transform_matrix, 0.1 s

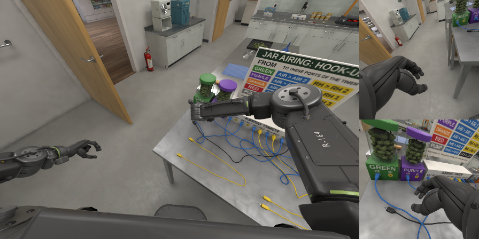R 594 -108 127, 34 17 -92, 45 -89 0, 21, tips 12 23 104, 20 56 105, 5 56 105, -9 34 55, -18 33 50. L 333 396 143, 4 -37 -93, -100 -8 -1, 21, tips 12 -22 105, 20 -56 106, 5 -56 105, -8 -34 56, -18 -33 50. Base. Head 4 50. Camera 124 -2 656, 64 5 -77, 7 -100 0
right matrix: 0.826 0.449 0.340 0.594 0.415 -0.893 0.172 -0.108 0.381 -0.001 -0.925 0.127; gripper: 0.021; thumb: 0.012 0.023 0.104; index: 0.020 0.056 0.105; middle: 0.005 0.056 0.105; ring: -0.009 0.034 0.055; little: -0.018 0.033 0.050
left matrix: 0.076 -0.996 0.037 0.333 -0.926 -0.085 -0.369 0.396 0.371 -0.006 -0.929 0.143; gripper: 0.021; thumb: 0.012 -0.022 0.105; index: 0.020 -0.056 0.106; middle: 0.005 -0.056 0.105; ring: -0.008 -0.034 0.056; little: -0.018 -0.033 0.050
base: 0.000 0.000 0.000
head: 0.067 0.873

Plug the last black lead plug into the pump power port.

right matrix: 0.828 0.449 0.335 0.598 0.418 -0.894 0.164 -0.100 0.373 0.004 -0.928 0.125; thumb: 0.012 0.022 0.104
left matrix: 0.078 -0.996 0.032 0.337 -0.923 -0.085 -0.376 0.404 0.378 0.000 -0.926 0.138; index: 0.019 -0.056 0.106; ring: -0.008 -0.034 0.055; little: -0.017 -0.033 0.049
base: 0.013 0.022 -0.004
